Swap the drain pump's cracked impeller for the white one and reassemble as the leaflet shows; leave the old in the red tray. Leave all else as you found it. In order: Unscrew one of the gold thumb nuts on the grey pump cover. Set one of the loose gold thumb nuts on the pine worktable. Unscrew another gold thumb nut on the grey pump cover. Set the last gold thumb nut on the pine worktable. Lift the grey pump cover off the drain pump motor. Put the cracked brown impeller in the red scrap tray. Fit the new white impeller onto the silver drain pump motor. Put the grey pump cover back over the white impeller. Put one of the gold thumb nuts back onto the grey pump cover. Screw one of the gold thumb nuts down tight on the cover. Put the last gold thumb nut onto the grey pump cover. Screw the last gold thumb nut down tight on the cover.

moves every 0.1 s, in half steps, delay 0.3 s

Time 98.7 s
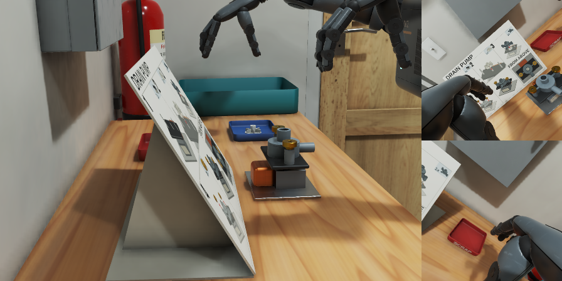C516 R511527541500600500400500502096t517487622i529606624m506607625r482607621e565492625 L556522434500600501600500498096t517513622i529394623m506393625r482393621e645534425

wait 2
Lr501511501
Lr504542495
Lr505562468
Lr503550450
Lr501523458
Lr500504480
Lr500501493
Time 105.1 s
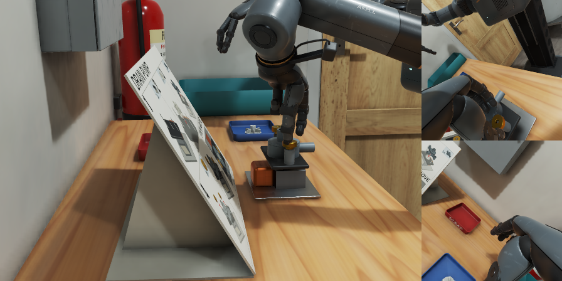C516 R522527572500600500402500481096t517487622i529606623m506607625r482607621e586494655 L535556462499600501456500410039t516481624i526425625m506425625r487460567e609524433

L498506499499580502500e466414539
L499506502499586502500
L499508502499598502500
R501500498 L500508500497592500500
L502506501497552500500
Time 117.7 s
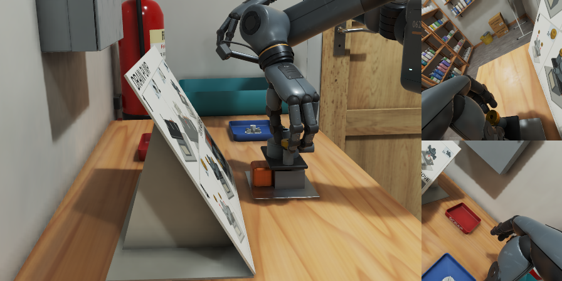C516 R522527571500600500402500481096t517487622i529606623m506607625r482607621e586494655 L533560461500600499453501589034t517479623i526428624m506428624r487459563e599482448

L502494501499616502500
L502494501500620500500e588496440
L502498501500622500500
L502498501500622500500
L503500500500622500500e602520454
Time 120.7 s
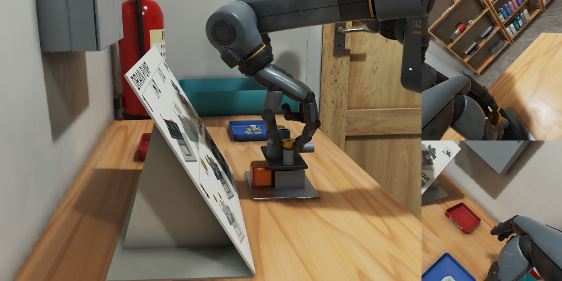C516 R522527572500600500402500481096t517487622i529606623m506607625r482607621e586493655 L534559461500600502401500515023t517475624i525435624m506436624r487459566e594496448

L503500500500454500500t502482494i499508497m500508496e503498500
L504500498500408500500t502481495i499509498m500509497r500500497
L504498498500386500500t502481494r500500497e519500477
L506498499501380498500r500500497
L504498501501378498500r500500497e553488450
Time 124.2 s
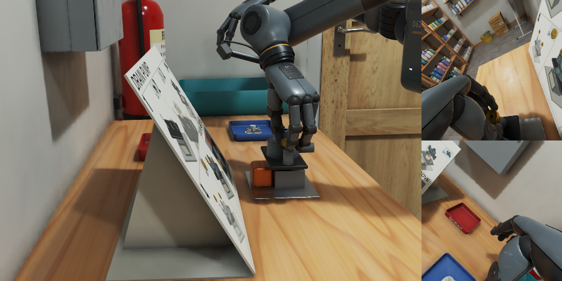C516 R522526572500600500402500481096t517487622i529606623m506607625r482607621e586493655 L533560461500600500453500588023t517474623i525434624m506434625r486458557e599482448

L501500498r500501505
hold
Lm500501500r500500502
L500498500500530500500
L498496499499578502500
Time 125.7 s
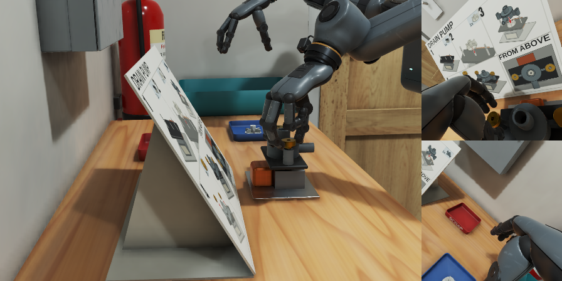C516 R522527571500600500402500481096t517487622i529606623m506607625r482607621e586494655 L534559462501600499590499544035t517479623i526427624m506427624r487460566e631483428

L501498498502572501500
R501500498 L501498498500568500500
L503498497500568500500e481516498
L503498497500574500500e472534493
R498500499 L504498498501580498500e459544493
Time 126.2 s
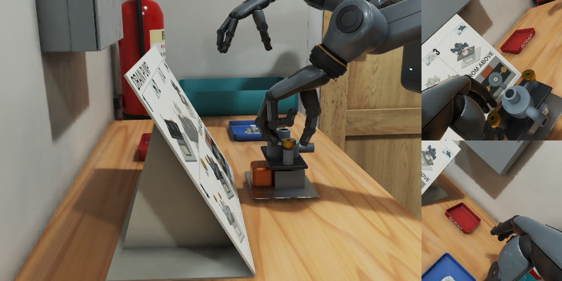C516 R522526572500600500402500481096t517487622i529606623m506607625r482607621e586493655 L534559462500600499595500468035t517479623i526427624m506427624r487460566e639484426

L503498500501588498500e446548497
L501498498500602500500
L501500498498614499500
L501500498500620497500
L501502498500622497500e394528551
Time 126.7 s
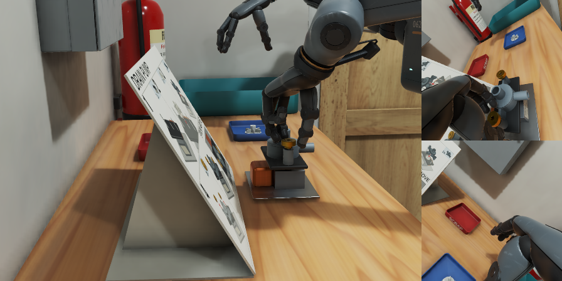C516 R522526571500600500402500481096t517487622i529606623m506607625r482607621e586494655 L535559461500600499551500414035t517479623i526427624m506427624r487460566e631492425

L501504498498622499500m500498501e400516560
L498502499497622500500m500497501e416510563
L500504497496622499500m500499500
L500504497496620499500t500497500i500502500m500504500e446490554
L498506499496620499500t500492500i499508500m500506500e464466548
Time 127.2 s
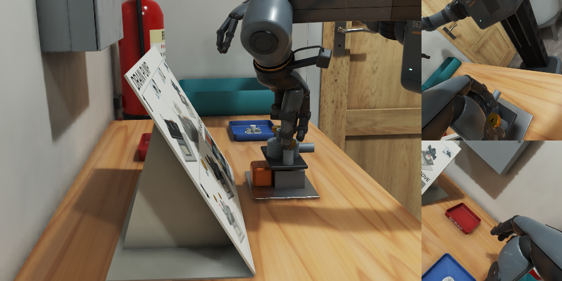C516 R522527571500600500402500481096t517487622i529606623m506607625r482607621e586494655 L535558460499600501448500415035t517479623i526427624m506428624r487460566e606500436

L497502500496610499500t500494500i499509500
L498500499496566499500i500504500m500505500
L500498497496524499500t500500499i500499500m500501500
L501500496t500494499i500501500m500502499
Lt501487497i500505499m500505498r500500497
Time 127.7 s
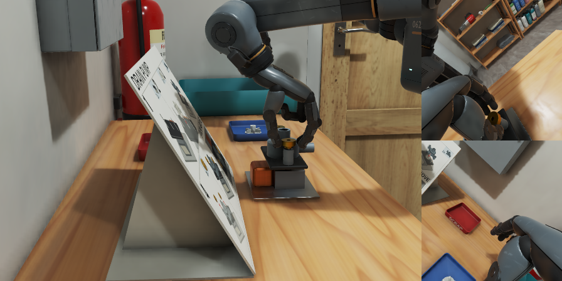C516 R522527572500600500402500481096t517487622i529606623m506607625r482607621e586494655 L534559460500600502400500507025t517475624i525434624m506432625r487460566e594496448

Lt502481495i499509498m500508497
Lr500500497
L504498498500468500500t502482495i499508498m500507498r500500497
L506498499500420500500t502482495r500500497e505500494
L506500499500390500500r500500497
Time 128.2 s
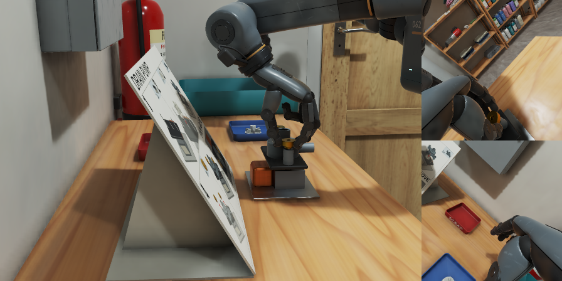C516 R521527572500600500402500481096t517487622i529606623m506607625r482607621e586494655 L533559460500600500402500518018t517472623i525437624m506437623r487460564e594496449

L506498499500380500500r500500497e533494465
L506498499501378498500
L504498501501378498500t503481494r500499498e565484445
L504498501501378498500
L503498503501378498500e598470446
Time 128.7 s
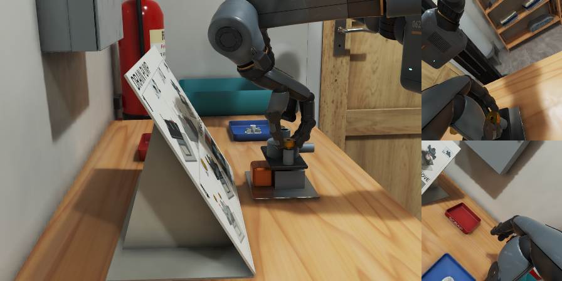C516 R521527572500600500402500481096t517487622i529606623m506607625r482607621e586494655 L534560460499600499414499450017t516472623i525438624m506438624r487460560e597495445

L503498503501378498500m500507497r500499499
L502498504500378500500
L502498504502388501500e593470475
R502500501 L500500503502406501500
R500500503 L500500503502416501500e555472496
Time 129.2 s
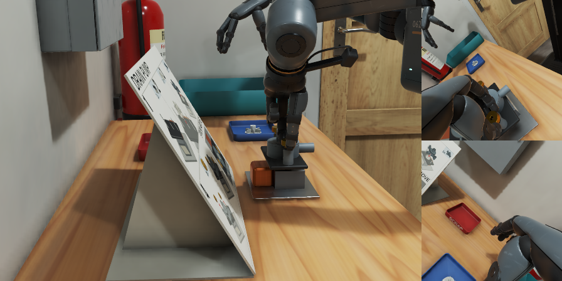C516 R522527571500600500402500481096t517487622i529606623m506607625r482607621e586494655 L534560461501600498508498400017t515471623i525438624m506437624r487458557e618490431

L499500502500422503500
L499502502500430503500
L499502502500434500500
L499502502500436500500t504483495m500508497r500499499e516514493
R500500497 L498500499500430503500e513530487
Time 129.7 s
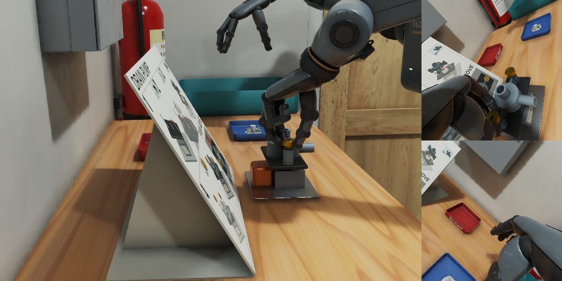C516 R522526572500600500402500481096t517487622i529606623m506607625r482607621e586493655 L534560461500600499581499442017t516471623i525438624m506437624r487458557e635482427

L500500497500422503500e500534487
L497500497500418503500
L497502497499408502500
L496502499500392500500
L496502499502382501500
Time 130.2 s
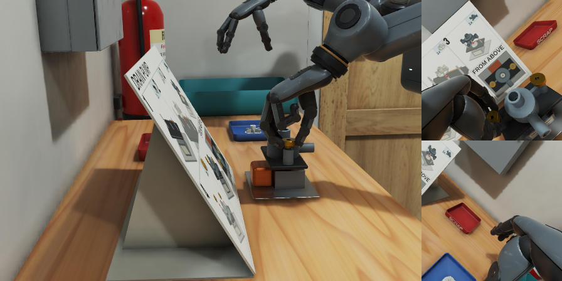C516 R522526571500600500402500481096t517487622i529606623m506607625r482607621e586494655 L534559462501600500600499501017t517471623i525437625m506437624r486457556e639486425

L496502499502380501500
L497502497500380500500e399488555
L498502499500380497500t501484496m500506498e402486564
L498502499500380497500t501493498i500503499m500503499
L500504500501380498500t501500500i500499500m500499500e426496563
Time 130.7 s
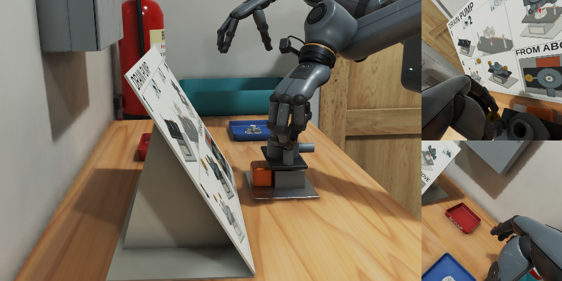C516 R522526572500600500402500481096t517487622i529606623m506607625r482607621e586493655 L533559462499600501554500584017t517471623i525438624m506437624r486457556e620486431

L502502501501416498500t501501500e450488552
L500500503500464497500t501501500i500498500m500499500
Lt500502500i500498500m500498500
L500500500500498500500t500504500i500496500m500497500
R500500503 L499500502t500506500i501492500m500493500r500502504
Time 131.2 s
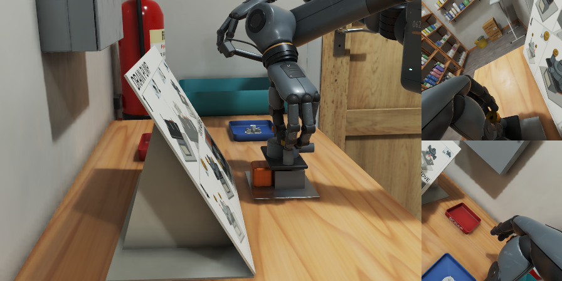C516 R522527571500600500402500481096t517487622i529606623m506607625r482607621e586494655 L533559461499600499457500590020t517473623i525436625m506436624r486457556e600484446

R500500503 Lr500501505
Lr500501505
R501500498 L501498498i500499500r500501506
L501498498500502500500
L501498498500534500500r500501504
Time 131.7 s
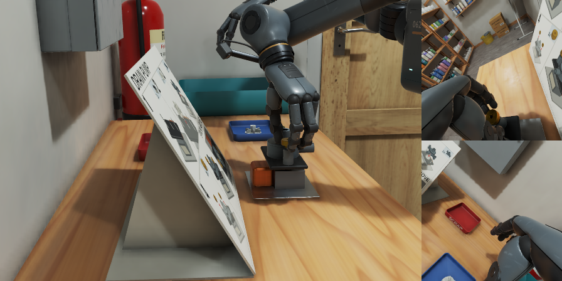C516 R522527572500600500402500481096t517487622i529606623m506607625r482607621e586494655 L533560461500600499453501588033t517478623i526428625m506429624r487458559e599484447

L500498500500580500500
R500498500 L500496500500608500500e565484452
L502494501499616502500
L502494501499616502500
L502498501500616500500e597508444
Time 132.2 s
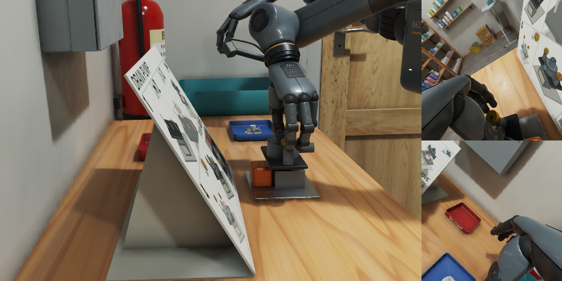C516 R522527572500600500402500481096t517487622i529606623m506607625r482607621e586494655 L533559461500600499479501598035t517479623i526427625m506428624r487460566e604483444

L503500500500616500500
L503498500502616501500
L504500498502608501500
L504500498500598500500
L501500498500590500500e538498495
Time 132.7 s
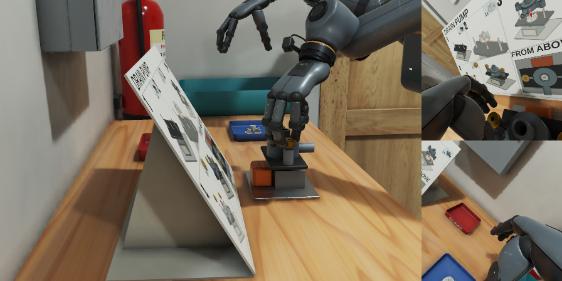C516 R522526572500600500402500481096t517487622i529606623m506607625r482607621e586493655 L533558462501600499576500565036t517479623i526427625m506428624r487460566e626483429

L500498500502580501500
L500496500502572501500
L501498498503568500500
L501498498501570498500
L503498500500572500500e473524496
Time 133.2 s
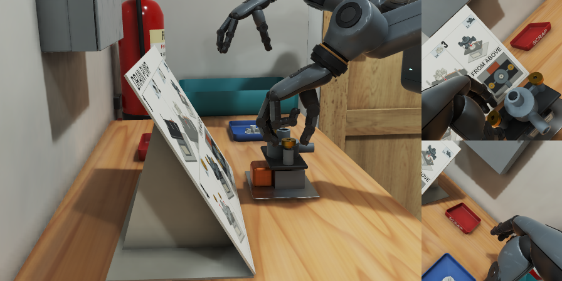C516 R522527572500600500402500481096t517487622i529606623m506607625r482607621e586494655 L534559462500600499598500482036t517479623i526427625m506428624r487460566e640485425

L503498500500574500500e465542492
L503500497500586500500
L503498497501604498500
L501498498501614498500
L500500500501616498500
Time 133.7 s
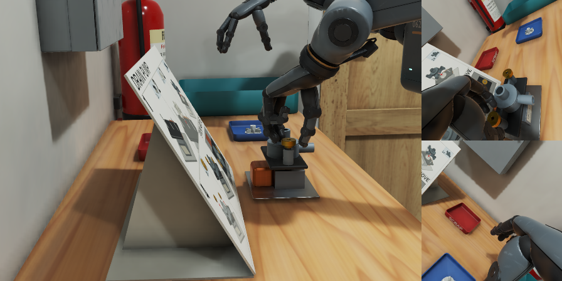C516 R522526572500600500402500481096t517487622i529606623m506607625r482607621e586494655 L535558461500600499567499426036t517479623i526427625m506428624r487460566e634489425

L500502497500616500500
L501504498498616499500m500499501e405524554
L501504498497616497500m500498501e414510562
L500500497496616499500m500499500
L497502497497616500500e447500552
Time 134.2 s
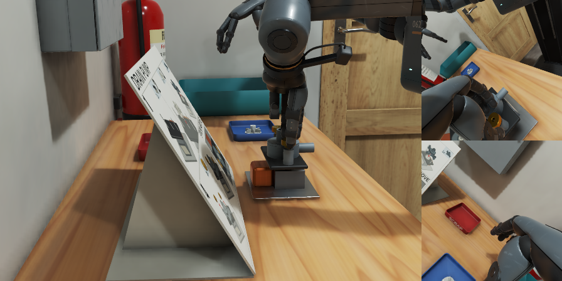C516 R522526572500600500402500481096t517487622i529606623m506607625r482607621e586494655 L535558461498600501472500404035t517479623i526427625m506428624r487460566e612498432

L497504497497616500500m500501500e458478548
L497502500494616501500t500495500i499506500m500506500
L498502499494616501500t500493500i499507500m500507500
L498502499497586500500t500495500i500502500m500502500
L500500497497540500500t499500500i500502500m500501500
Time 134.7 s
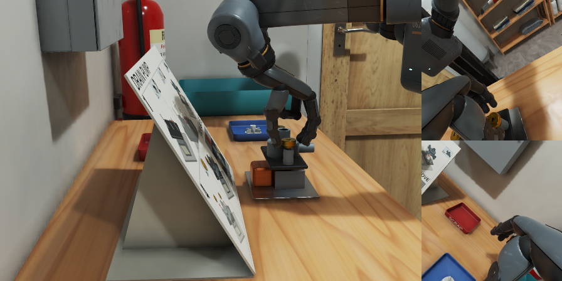C516 R522527572500600500402500481096t517487622i529606623m506607625r482607621e586494655 L534559460499600502402500479036t517479623i526427625m506427624r487460566e595498446

Li500501500
Lt500493499i500505499m500504499r500500499
Lt501485496i499507498m500507497r500500497
Lt502481495i499508498m500508497
L503500500r500500497
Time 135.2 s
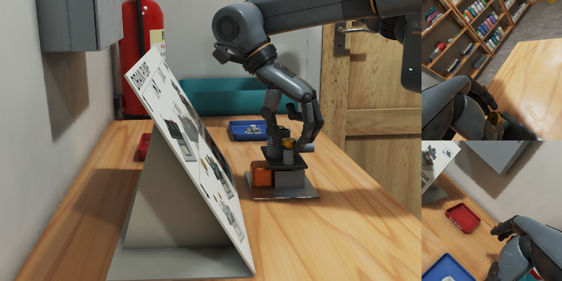C516 R522526572500600500402500481096t517487622i529606623m506607625r482607621e586494655 L534559460500600501408499539026t517476623i525433625m506432624r487460566e595494447

L504500498500490500500t501483495i499507498m500507498r500500497
L506500499500446500500r500500497e493502505
L506500499500402497500r500500497
L506498499500382497500t502482495r500500497e505506491
L506498499501380498500
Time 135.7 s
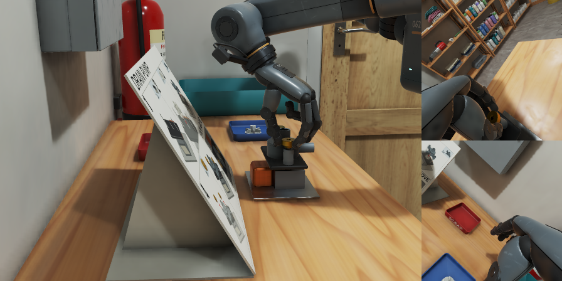C516 R522527572500600500402500481096t517487622i529606623m506607625r482607621e586494655 L533559460500600501407499536018t517472623i525438624m506437623r487460562e594495448

L506498502501380498500e540494460
L506498502501378498500t504482495m500506498r500499499
L505496504501378498500e575480442
L505496504501378498500
L502498504503378500500r500499499e597468450
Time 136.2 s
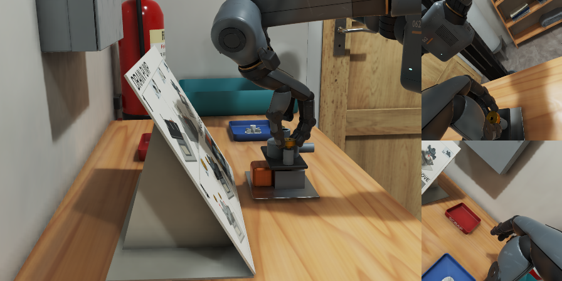C516 R522527571500600500402500481096t517487622i529606623m506607625r482607621e586494655 L534559460499600499420499440018t515472623i525438623m506437623r487460558e598495444

L502498504503380500500
L502498504503386500500
R500500503 L500500503500394500500e585472481
L500500503500408500500
L500500503502424501500e548474498
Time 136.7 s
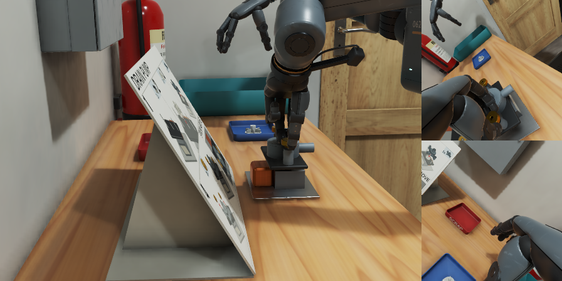C516 R522526571500600500402500481096t517487622i529606623m506607625r482607621e586494655 L534559461500600499518499402017t516471623i525438624m506437624r487458557e620488430

R500500500 L499500502502432501500
L499500502502436501500
R501500498 L499500502502436501500
L500500500500436500500e518516491
L497500500499436502500e511528486
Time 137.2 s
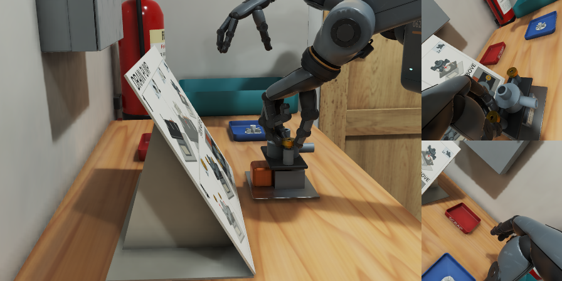C516 R522526572500600500402500481096t517487622i529606623m506607625r482607621e586493655 L534559461501600499583499445017t516471623i525437624m506436624r487458557e636482427

L498500499500430503500e499530489
R500500500 L498500499500412503500e474522497
L496500499500394500500
L496500499500384500500t503485495i499508498m500508497r500499500
L496500499500380500500
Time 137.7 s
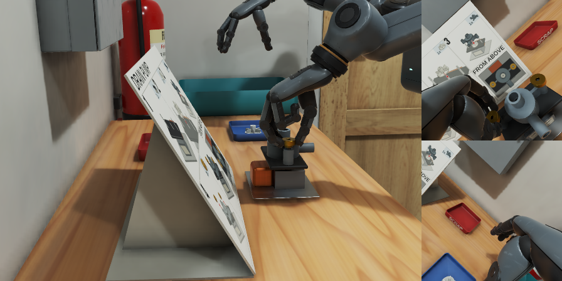C516 R522526572500600500402500481096t517487622i529606623m506607625r482607621e586494655 L534559462500600500600500501017t517471623i525437624m506436624r487458557e639485425

L496500499500378500500e397486548
L497502500500380500500e399484557
L500502500498380499500e407488564
L500502500500380497500
L502502501503380497500e427494567
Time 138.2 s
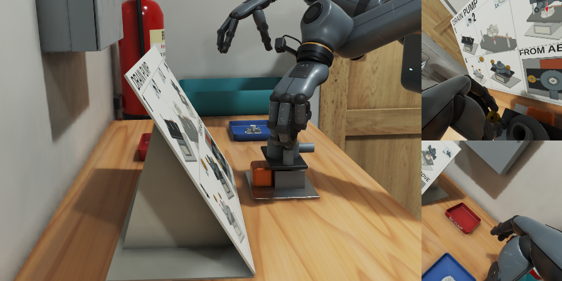C516 R522526572500600500402500481096t517487622i529606623m506607625r482607621e586494655 L533559461500600500548500588017t517471623i525438624m506437623r486457557e618485432

L502502504503388497500e441472576
L502496504501430498500e465468559
L499492504501474498500
hold
hold
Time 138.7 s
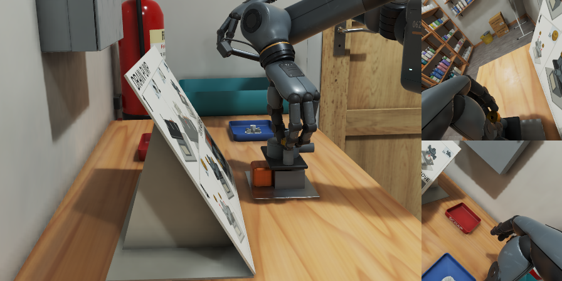C516 R522526571500600500402500481096t517487622i529606623m506607625r482607621e586494655 L533559460500600499445501583017t518471623i525437624m506437623r486457557e599482450

hold
R500500503 Lt500485496m500507497
L499496504e501492506
L499490504e501486508
L500480503502504501500e505478509
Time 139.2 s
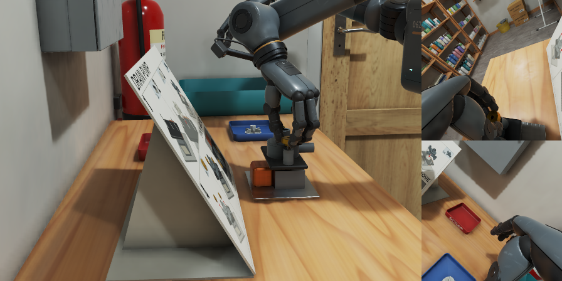C516 R522526571500600500402500481096t517487622i529606623m506607625r482607621e586494655 L533558460500600499435501576017t518471623i525436624m506437624r486457557e597480453

L503466497502526501500e522464502
L505458481500550500500t501488497i499507498m500507498e544462481
R501498498 L513470439500574500500t501490497i500506498m500506498e572480440
L520492405499590502500t501488497i499507498
L521516401500598503500t502485496i499508498m500507497
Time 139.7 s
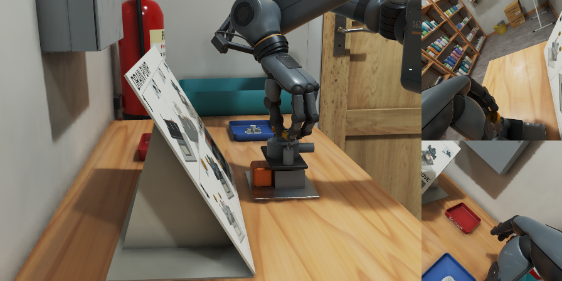C516 R522527572500600500402500481096t517487622i529606623m506607625r482607621e586494655 L533554460500600499441500581017t517470623i525437624m506436624r486457557e599475454

L517536419502602501500t502484495m500508496e615542413
L510564446499602502500i499508497e603564424
L504588473497602503500e583570441
L500600487497596503500e563560461
L499598494499584502500
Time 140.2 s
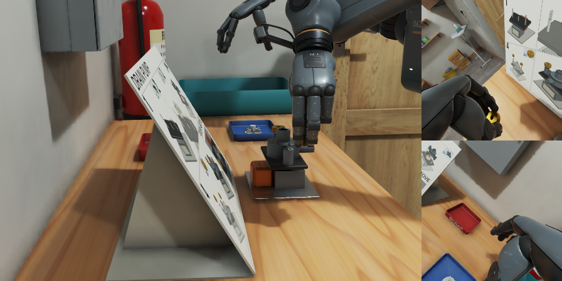C516 R522526571500600500402500481096t517487622i529606623m506607625r482607621e586494655 L537554441500600501519499598017t517471623i525437624m506437624r486457557e623476434

L501582498500554503500
L501558498500524503500t502488497i500506498m500505498
L501536498t500496499i500502499m500502499
L500520497t500501500i500499500m500499500
Lt500501500i500499500m500499500
